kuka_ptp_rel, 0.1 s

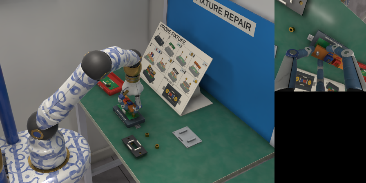R joints 33 36 66 110 -38 60 -49, 459 124 81, 0 0 -100, -15 99 0, 37, tips 0 -25 146, 23 13 146, -24 14 146. Torso joints 499. Base. Camera -8 -1093 1131, 30 75 -60, 93 -37 0

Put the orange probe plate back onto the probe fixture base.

PTP_REL {A1 -0.02, A2 0.02, A3 -0.10, A4 0.16, A5 -0.09, A6 -0.18, A7 0.07}
GRIP(22.1)
